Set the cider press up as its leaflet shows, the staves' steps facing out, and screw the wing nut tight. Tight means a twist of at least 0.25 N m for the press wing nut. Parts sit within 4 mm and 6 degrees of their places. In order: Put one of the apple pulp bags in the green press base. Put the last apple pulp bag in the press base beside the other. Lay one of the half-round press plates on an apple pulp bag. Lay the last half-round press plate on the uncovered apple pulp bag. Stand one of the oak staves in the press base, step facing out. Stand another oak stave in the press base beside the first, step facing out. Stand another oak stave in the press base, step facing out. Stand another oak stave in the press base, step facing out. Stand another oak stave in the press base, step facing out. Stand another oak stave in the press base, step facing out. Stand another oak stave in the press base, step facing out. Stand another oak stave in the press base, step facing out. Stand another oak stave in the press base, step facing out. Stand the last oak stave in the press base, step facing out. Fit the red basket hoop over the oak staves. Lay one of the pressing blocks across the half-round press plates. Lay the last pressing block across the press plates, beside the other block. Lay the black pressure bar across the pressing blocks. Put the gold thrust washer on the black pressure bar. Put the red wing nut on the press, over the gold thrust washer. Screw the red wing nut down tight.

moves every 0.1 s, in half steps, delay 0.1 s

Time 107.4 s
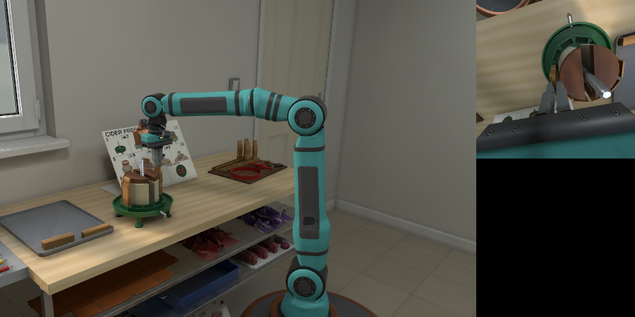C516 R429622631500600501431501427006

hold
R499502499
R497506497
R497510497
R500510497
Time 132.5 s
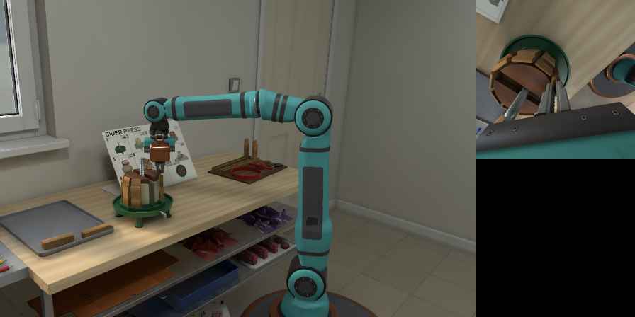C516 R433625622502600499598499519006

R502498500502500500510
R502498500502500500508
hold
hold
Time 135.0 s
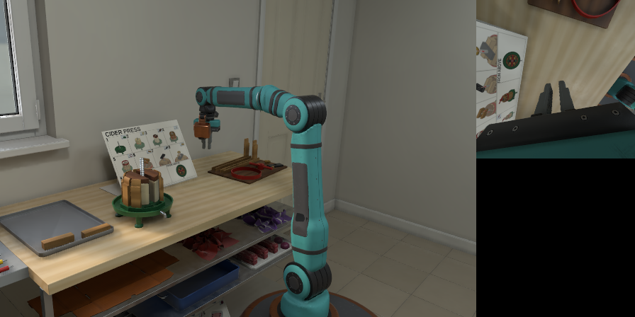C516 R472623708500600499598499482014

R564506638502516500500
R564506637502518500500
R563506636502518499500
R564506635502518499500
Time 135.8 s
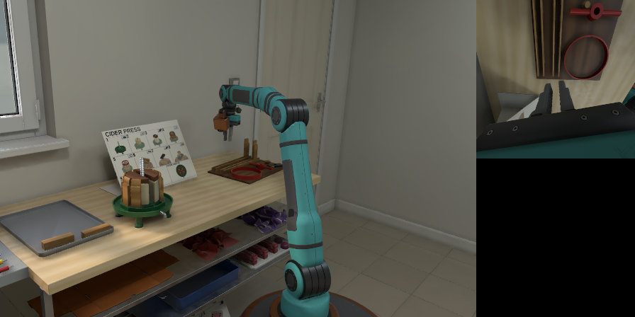C516 R495626758499600499592500461014

R563506636502518499500
R564506636502518499500
R562508635502516499500
R560512632502516499500
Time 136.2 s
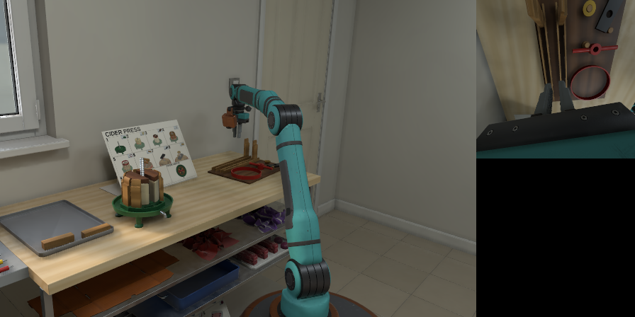C516 R507627784499600499587500451014

R556514622502516499500
R549516608502514499500
R535518578502510499500
R523518550502506499500
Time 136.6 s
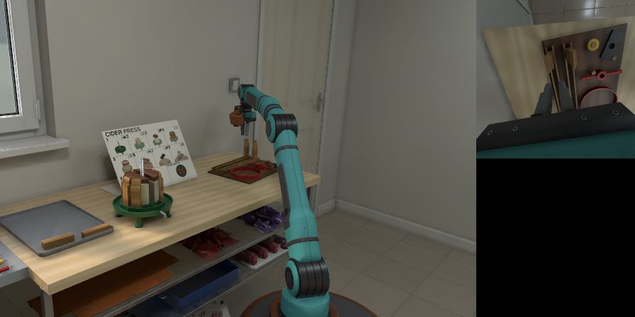C516 R518630807499600499582500443014

R510510520
hold
hold
hold
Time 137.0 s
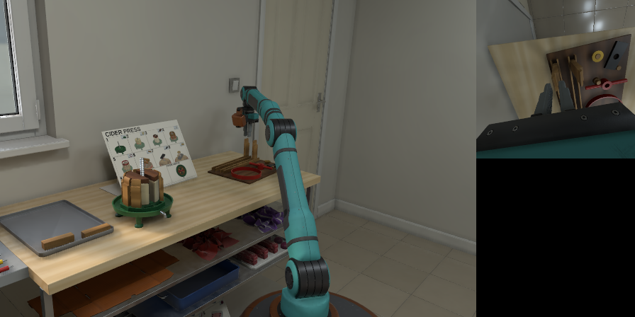C516 R521633814500600499580500441014

hold
hold
R498498497
R496498495
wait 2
R500496497
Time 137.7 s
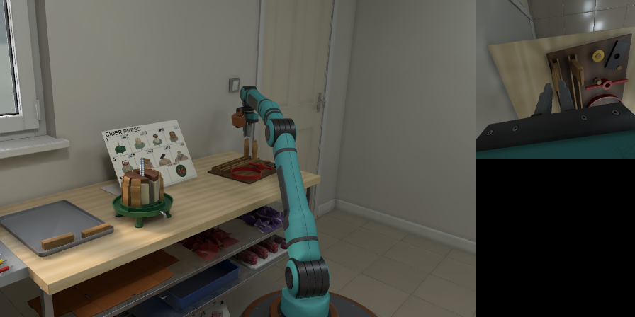C516 R520633813500600499581500441014

hold
R500498497
R498506497
R498516497502502499500
R498524497
R498522497502500499497
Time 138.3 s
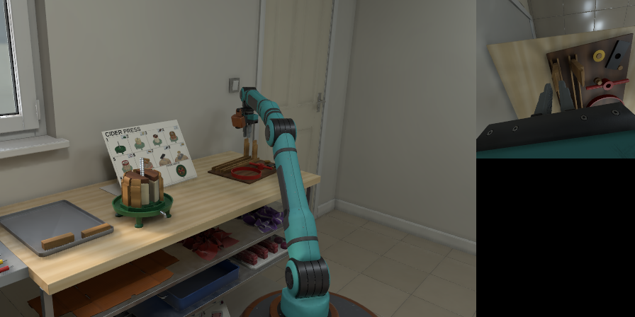C516 R520635813500600500580500440014

R499514496500500500500
R500504497501500502497
R500498497
R500496497500500500497
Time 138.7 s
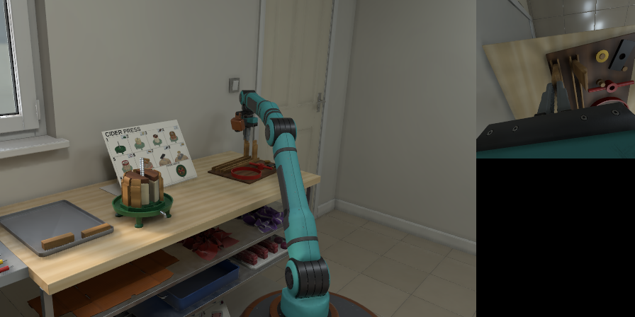C516 R520638813500600500580500440007

hold
R499494498
R500480497
R500464497500500500507
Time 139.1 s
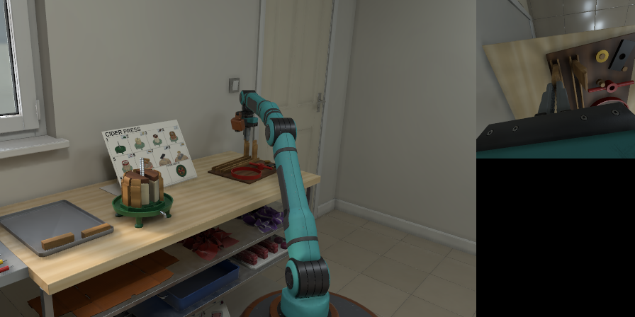C516 R520638813500600500580500440006

R500454493
R495456484
R488462457500502500500
R481468424500504500500
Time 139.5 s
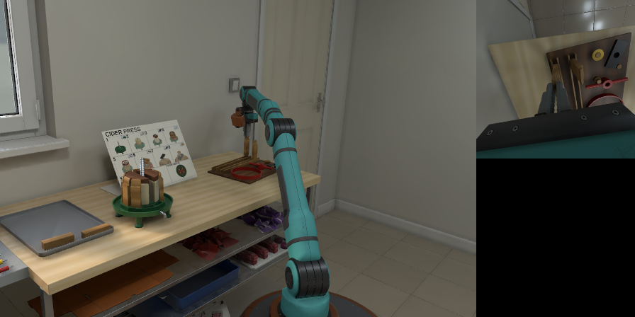C516 R520632813500600500580500440006

R473472390500506500500
R466476367501506502500
R461480356500508500500
R460482350500508500500
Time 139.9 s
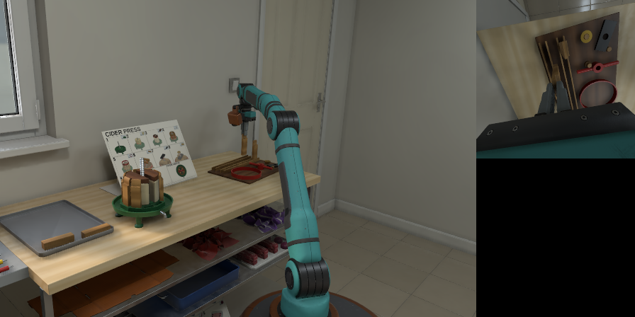C516 R515627796500600500578500438006

R461486351500508500500
R462488352498508501500
R461486351498508501500
R461486350499508501500
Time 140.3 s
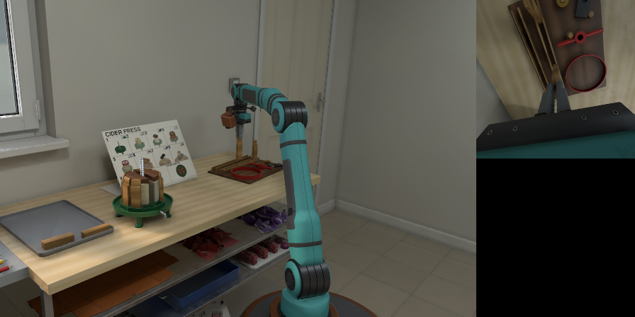C516 R508625769500600501575500434006

R460486350500506500500
R461488350500506500500
R460488350497508500500
R459488351497508500500
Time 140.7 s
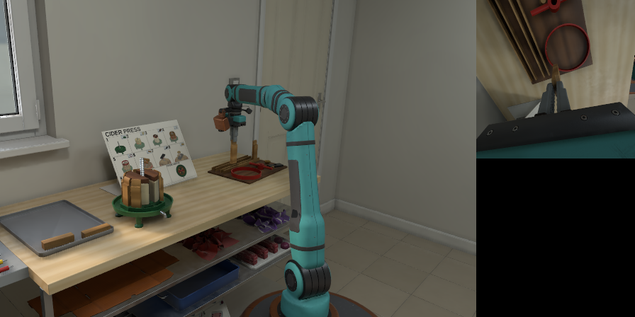C516 R501623742500600501572500430006

R456488351497508500500
R454488352499508501500
R451486354499508501500
R449486355499508501500
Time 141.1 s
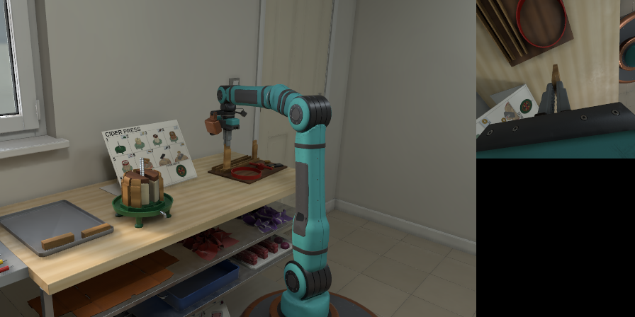C516 R493622715501600500568500427006

R447488355499506501500
R446488356499508502500
R441488357497508500500
R438488359497508500500
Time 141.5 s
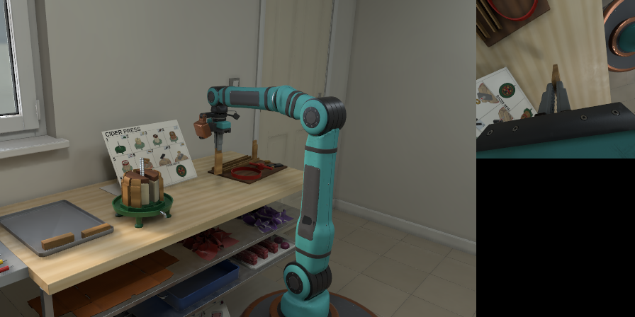C516 R483620688501600500564500424006

R436488360497506500500
R434486361499506502500
R433486362499508502500
R430488364499508502500
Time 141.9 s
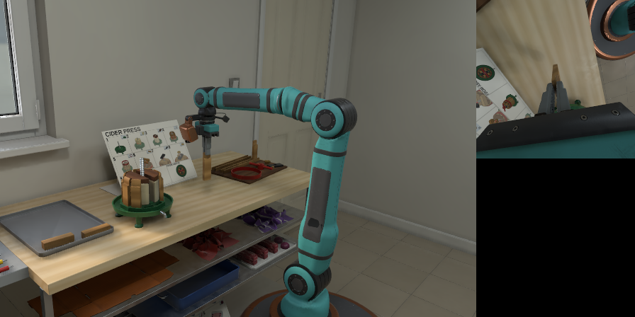C516 R470618660501600500560499420006

R430488363499508502500
R429488363497508500500
R430488363497508500500
R429488362496508502500
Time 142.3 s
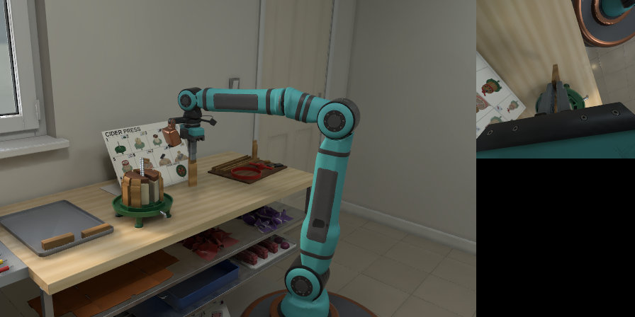C516 R459617638501600500556500417006

R428490363498508503500
R424492367499508502500
R416498379497508501500
R408508397497508501500
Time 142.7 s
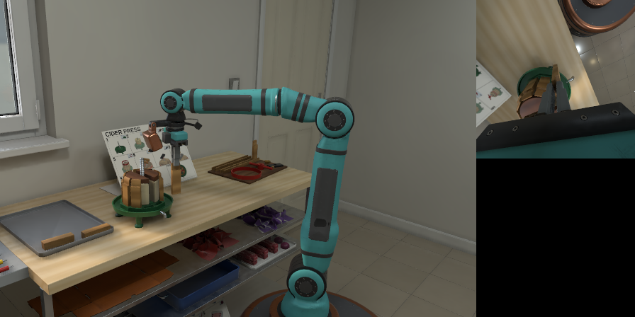C516 R446616613500600500552500415006

R410520435
R419528476497504501500
R441528510
R463522525499502502500
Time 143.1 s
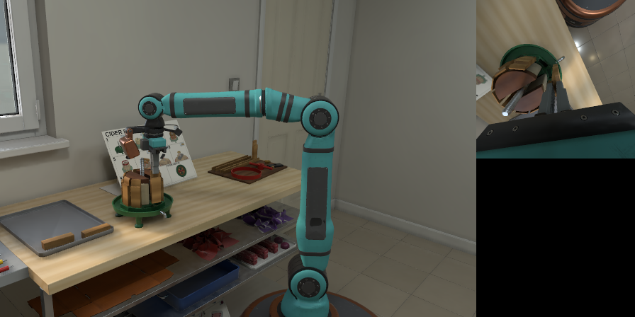C516 R430619600501600499549499413006

R485510519
R495502509
hold
hold
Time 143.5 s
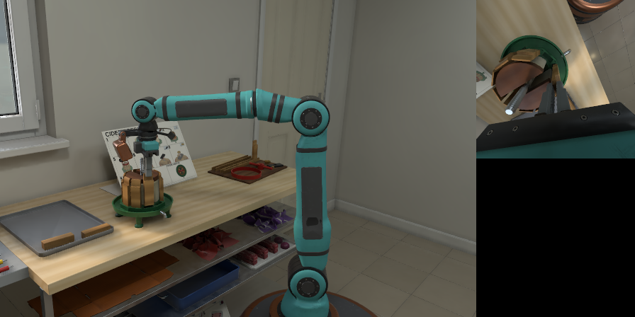C516 R425622603500600499548499412006

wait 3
R504496500
R506496501
hold
hold
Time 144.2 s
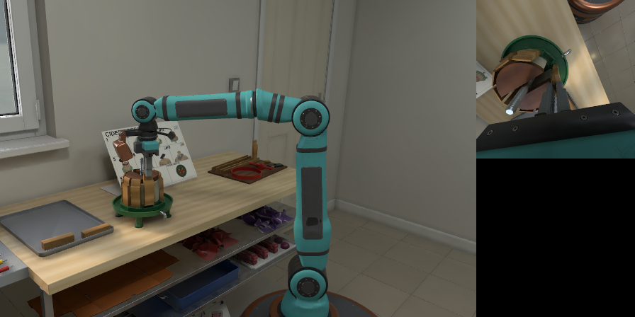C516 R425622603500600499548499412006

hold
R501502503
R499506506
R499510506
R501510503
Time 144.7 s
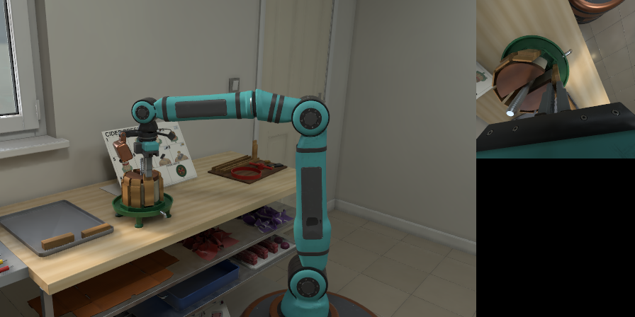C516 R425623604500600499548499412006

R502510501
R503508499
hold
hold
